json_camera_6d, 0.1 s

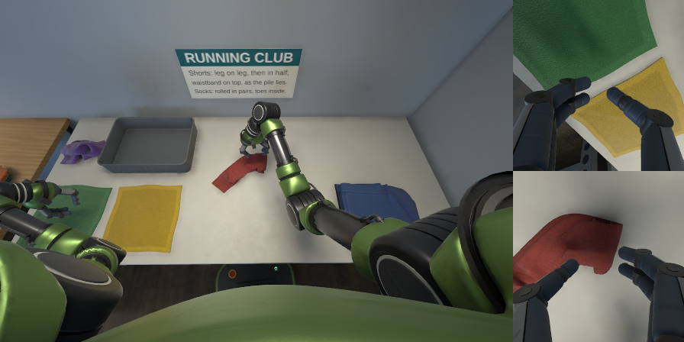R -1 -79 877, 15 45 88, 97 -25 -4, 50, tips 0 -34 146, 12 33 147, -12 33 147. L -672 128 717, 0 48 88, 61 -69 38, 20, tips 0 19 145, 12 -18 147, -12 -18 147. Base. Camera 1619, 0 -48 -88
{"right": {"position": [-0.001, -0.079, 0.877], "rotation": [-0.198, -0.856, 0.477, 0.969, -0.246, -0.039], "gripper": 0.050, "thumb": [0.000, -0.034, 0.146], "index": [0.012, 0.033, 0.147], "middle": [-0.012, 0.033, 0.147]}, "left": {"position": [-0.672, 0.128, 0.717], "rotation": [-0.793, -0.536, 0.290, 0.610, -0.694, 0.383], "gripper": 0.020, "thumb": [0.000, 0.019, 0.145], "index": [0.012, -0.018, 0.147], "middle": [-0.012, -0.018, 0.147]}, "base": [0.000, 0.000, 0.000]}

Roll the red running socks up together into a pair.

{"right": {"position": [0.013, -0.076, 0.882], "rotation": [-0.120, -0.872, 0.474, 0.992, -0.122, 0.027], "gripper": 0.043, "thumb": [0.000, -0.031, 0.145], "index": [0.012, 0.030, 0.147], "middle": [-0.012, 0.030, 0.147]}, "left": {"position": [-0.671, 0.128, 0.717], "rotation": [-0.793, -0.536, 0.290, 0.610, -0.694, 0.384], "gripper": 0.020, "thumb": [0.000, 0.019, 0.145], "index": [0.012, -0.017, 0.147], "middle": [-0.012, -0.018, 0.147]}, "base": [0.000, 0.000, 0.000]}
